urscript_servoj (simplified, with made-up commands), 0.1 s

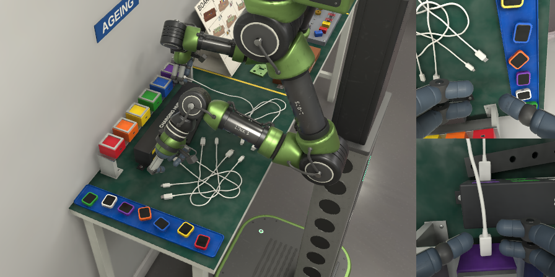R joints -18 8 92 -38 -107 -85, 495 -147 97, -1 4 -100, -7 100 4, 23, tips 0 -21 129, 12 19 130, -12 19 130. L joints 3 -32 139 -34 -82 -109, 315 286 173, 19 -6 -98, 29 96 0, 25, tips 0 22 130, 12 -21 131, -12 -21 131. Torso joints 777. Base. Camera -217 1102 1292, 31 -62 -72, -90 -44 0
right: servoj([-0.3193, 0.1364, 1.6051, -0.6703, -1.8598, -1.4806])
right: rq_move(209)
right: set_thumb([0.000, -0.021, 0.129])
right: set_index([0.012, 0.019, 0.130])
right: set_middle([-0.012, 0.019, 0.130])
left: servoj([0.0575, -0.5620, 2.4203, -0.5892, -1.4312, -1.8991])
left: rq_move(204)
left: set_thumb([0.000, 0.022, 0.130])
left: set_index([0.012, -0.021, 0.131])
left: set_middle([-0.012, -0.021, 0.131])
set_torso([0.777])
set_base([0.000, 0.000, 0.0000])

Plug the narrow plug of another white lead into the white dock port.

right: servoj([-0.3239, 0.1226, 1.6613, -0.6785, -1.8957, -1.5047])
right: set_thumb([0.000, -0.020, 0.130])
right: set_index([0.012, 0.020, 0.131])
